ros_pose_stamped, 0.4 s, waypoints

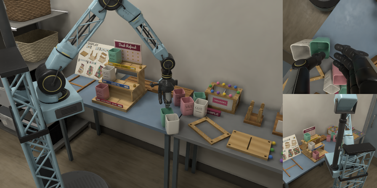R 668 -179 137, 0 0 -100, 41 91 -1, 25, tips 0 -26 176, 30 22 178, 0 23 178, -30 23 179. Base. Camera -137 -1249 1020, 43 74 -52, 85 -52 -3
pose: {position: {x: 0.6681, y: -0.1792, z: 0.1375}, orientation: {x: -0.212, y: -0.977, z: 0.002, w: 0.002}}
gripper: {position: 0.0253}
thumb: {thumb_x: 0.0000, thumb_y: -0.0257, thumb_z: 0.1758}
index: {index_x: 0.0303, index_y: 0.0224, index_z: 0.1776}
middle: {middle_x: 0.0000, middle_y: 0.0229, middle_z: 0.1779}
ring: {ring_x: -0.0303, ring_y: 0.0226, ring_z: 0.1785}
base: {forward: 0.0000, left: 0.0000, turn_left: 0.000}

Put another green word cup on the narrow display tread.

pose: {position: {x: 0.6668, y: -0.1790, z: 0.1321}, orientation: {x: -0.212, y: -0.977, z: 0.002, w: 0.001}}
gripper: {position: 0.0239}
thumb: {thumb_x: 0.0000, thumb_y: -0.0236, thumb_z: 0.1758}
index: {index_x: 0.0303, index_y: 0.0210, index_z: 0.1776}
middle: {middle_x: 0.0000, middle_y: 0.0214, middle_z: 0.1778}
ring: {ring_x: -0.0303, ring_y: 0.0196, ring_z: 0.1775}
